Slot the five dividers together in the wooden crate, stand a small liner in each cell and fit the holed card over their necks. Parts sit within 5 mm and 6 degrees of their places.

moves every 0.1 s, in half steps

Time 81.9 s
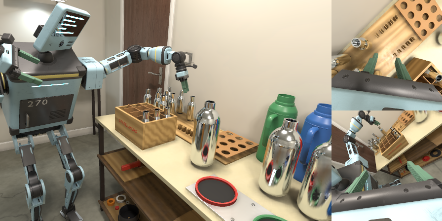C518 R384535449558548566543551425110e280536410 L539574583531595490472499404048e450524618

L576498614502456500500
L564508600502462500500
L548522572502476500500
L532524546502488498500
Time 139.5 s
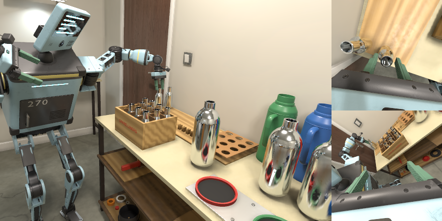C518 R384535449558548566543551425110e281536410 L493590646514598487430500429048e409530653

L500518500500500498472
hold
hold
hold
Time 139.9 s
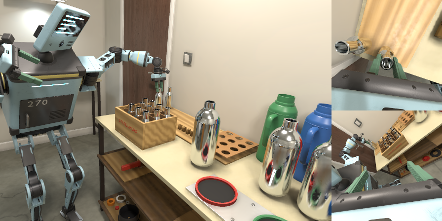C518 R384535449558548566543551425110e281536410 L493592646514598487430501429031e409531653

L500494498
L498464494e498482494
L492428484500502500500
L480406458500514500500
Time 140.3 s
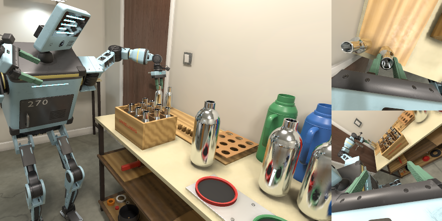C518 R384535449558548566543551425110e281536410 L493585645514598487430501429031e408528652

L470400430500528500500
L462408412500536500500
L456420400500540500500
L454426392498540500500
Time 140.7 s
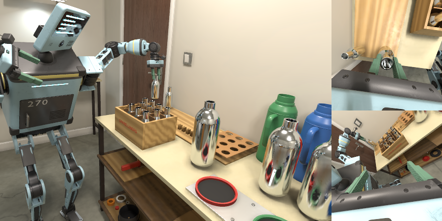C518 R384535449558548566543551425110e281536410 L485564626511598484414501448031e404522650

L456430390498538502500e504474486
L456436388500538502500e512472482
L456442384500538500500e520476480
L456450380498538500500e528478476
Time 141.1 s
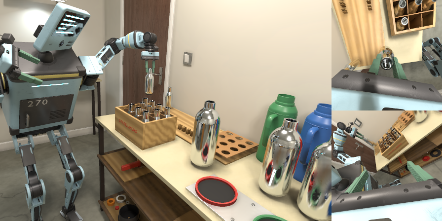C518 R384535449558548566543551425110e281535410 L475550602505598482403501475031e406516646

L458458378498536500500e536474470
L460470372500536500500e542472464
L462482370500534500500e548470456
L466502368498534502500e550470452
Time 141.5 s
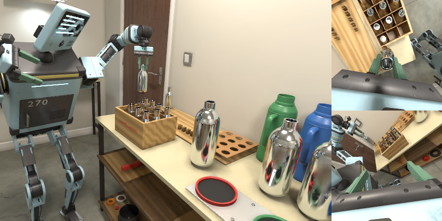C518 R384535449558548566543551425110e281536410 L467543574501598482400501501031e415509638

L470524376496532502500e550474450
L480546414498520500500
L490556454498508500500
L496540480
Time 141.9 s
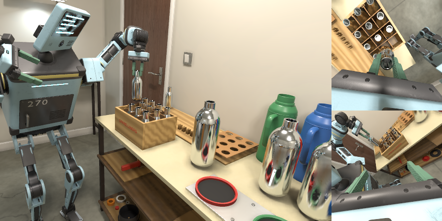C518 R384535449558548566543551425110e281535410 L462552555497598482402500517031e423506631

L498520492
hold
hold
hold
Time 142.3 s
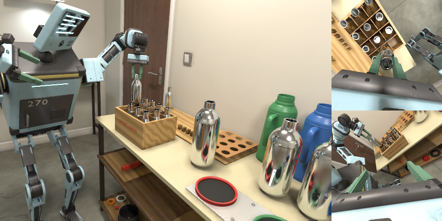C518 R384535449558548566543551425110e281535410 L462554554497598481402500517031e424507631

hold
L498524498
L496552498498500500500
L498582500e512522512
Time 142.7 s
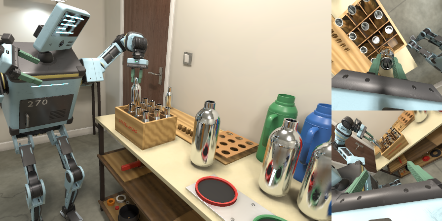C518 R384535449558548566543551425110e280535410 L461562554497598480402501517031e425509632

L500602500e516522508
L498606500e522526504
L498602500e522524502
L500580500
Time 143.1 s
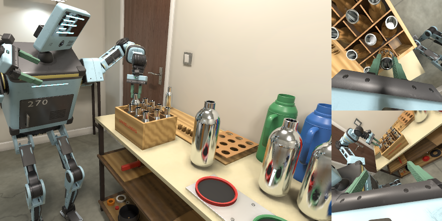C518 R384535449558548566543551425110e281536410 L461585554497598480402500518031e429514633

L500560502
L500536500
L500518500
L500506500
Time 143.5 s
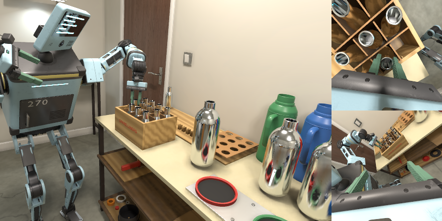C518 R384535449558548566543550425110e281536410 L461592554497598480402500518031e432517633

hold
hold
L500502500500498500517
hold
L500502500500500500500
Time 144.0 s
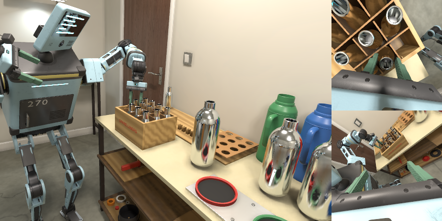C518 R384535449558548566543551425110e281536410 L461592554497598480401500517048e432517633

hold
L500482500
L500450500
L504422510500498500500
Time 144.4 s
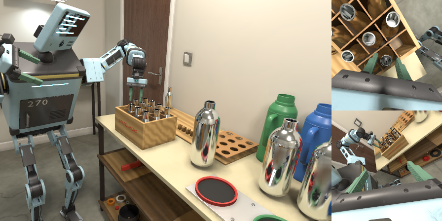C518 R384535449558548566543551425110e281536410 L461585554497598480401500517048e431516633

L514408528500494500500e460480514
L528420548498482498500e450482520
L538456566496466498500e446490526
L546486578496456498500e446494528
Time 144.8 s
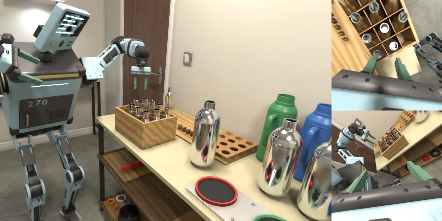C518 R384535449558548566543551425110e281536410 L468571566502598478400502498048e420513638

L550498584496454496500e448496522
L550502586496454496500e454500520
L548502584496454496500e468518526
L548502584496452496500e472518524
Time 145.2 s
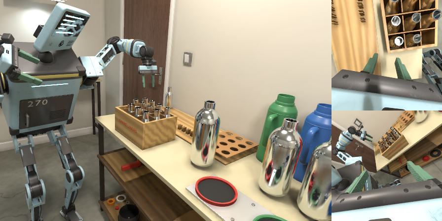C518 R384535449558548566543551425110e281535410 L477571582512597477405504468048e411514644

L548504586498452496500
L548502588498454494500e478510512
L546500588496454494500e484520518
L546500588496454496500
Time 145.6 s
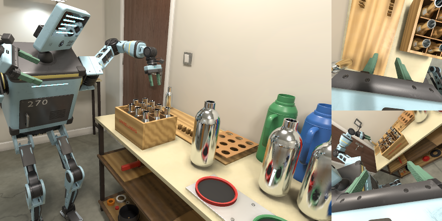C518 R384535449558548566543550425110e281536410 L489572604524595481426505433048e406517647

L546502590496454496500
L544502590496454496500
L542500590496454496500
L542502592496452496500
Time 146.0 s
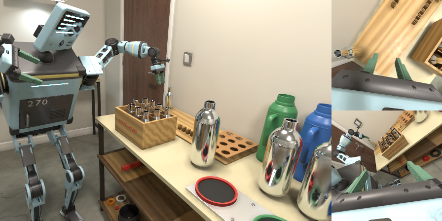C518 R384535449558548566543551425110e280535410 L498572624532594488454504411048e405517648

L542502592496452496500
L540502590496454496500
L540502590496454496500
L540502592498454496500
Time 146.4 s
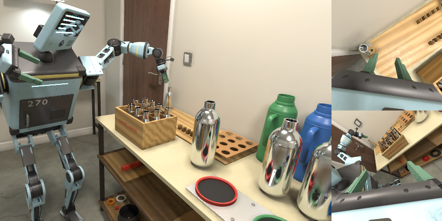C518 R384535449558548566543551425110e280535410 L507572645538593497488502401048e409518647

L538504592498454496500e530502490
L534512584496462496500e532508492
L528528566498476496500
L518530544500486498500
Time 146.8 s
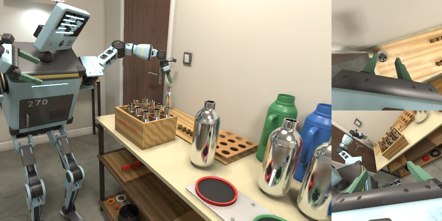C518 R384535449558548566543551425110e280535410 L514576661540592505513500401048e415521646

hold
L502502502
hold
hold
hold
